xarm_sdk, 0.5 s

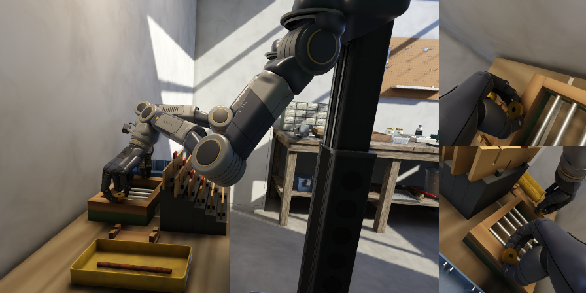R 540 -25 82, 0 0 -100, -29 96 0, 22, tips 14 28 124, 24 64 125, 6 65 125, -10 40 63, -21 39 57. L 534 174 81, -1 0 -100, -48 -88 1, 22, tips 15 -28 124, 24 -65 126, 7 -66 125, -10 -40 63, -21 -39 57. Base. Camera 209 765 369, 9 -97 -21, -99 -10 7
right.set_servo_cartesian([539.8, -25.2, 82.1, 180.0, 0.0, -163.2])
right.set_gripper_position(191)
right.move_thumb(13.9, 28.1, 123.8)
right.move_index(24.2, 64.5, 125.5)
right.move_middle(6.1, 65.0, 124.7)
right.move_ring(-9.8, 40.4, 63.3)
right.move_little(-21.2, 39.2, 57.3)
left.set_servo_cartesian([534.5, 174.4, 81.3, 179.7, 0.4, -28.6])
left.set_gripper_position(197)
left.move_thumb(15.4, -28.1, 124.2)
left.move_index(24.0, -65.1, 125.8)
left.move_middle(6.6, -65.5, 125.4)
left.move_ring(-9.7, -40.0, 62.6)
left.move_little(-21.2, -39.5, 56.6)
base.move(0.0, 0.0, 0.0)

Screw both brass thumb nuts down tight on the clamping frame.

right.set_servo_cartesian([538.7, -24.2, 82.4, 180.0, -0.1, -222.7])
right.set_gripper_position(58)
right.move_thumb(16.9, 40.8, 121.0)
right.move_index(22.8, 57.2, 123.7)
right.move_middle(6.0, 59.8, 123.0)
right.move_ring(-9.7, 40.4, 58.1)
right.move_little(-20.9, 40.3, 53.2)
left.set_servo_cartesian([533.9, 175.5, 81.2, 179.6, 0.1, -87.7])
left.set_gripper_position(65)
left.move_thumb(15.5, -41.3, 120.4)
left.move_index(22.9, -59.6, 124.2)
left.move_middle(6.1, -60.0, 123.4)
left.move_ring(-9.7, -40.0, 58.7)
left.move_little(-20.9, -40.5, 53.3)
